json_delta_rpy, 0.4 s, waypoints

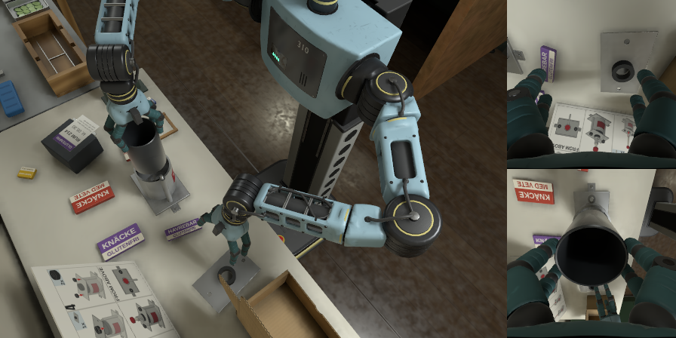R 506 -84 1121, 0 0 -100, -100 -2 0, 74, tips 19 -45 131, 19 46 131, -19 45 131, -19 -46 131. L 462 197 970, 21 -10 -97, -10 99 -13, 108, tips 19 62 131, 19 -62 131, -19 -62 131, -19 62 132. Base. Camera 611 480 1839, -32 -39 -86, -81 59 3

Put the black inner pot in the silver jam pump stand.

{"right": {"position": {"x": 0.0, "y": -0.8, "z": -19.7}, "rotation": {"roll": 0.0, "pitch": -0.1, "yaw": 0.0}, "grip": 0.53, "thumb": {"thumb_x": -0.2, "thumb_y": 10.2, "thumb_z": 0.0}, "index": {"index_x": 0.0, "index_y": -16.0, "index_z": -0.1}, "middle": {"middle_x": 0.0, "middle_y": -15.8, "middle_z": -0.3}, "ring": {"ring_x": 0.0, "ring_y": 15.1, "ring_z": -0.1}}, "left": {"position": {"x": -19.5, "y": 26.3, "z": 10.9}, "rotation": {"roll": 9.0, "pitch": 6.7, "yaw": 7.7}, "thumb": {"thumb_x": 0.0, "thumb_y": 0.8, "thumb_z": 0.0}, "middle": {"middle_x": 0.0, "middle_y": 0.1, "middle_z": 0.0}}}
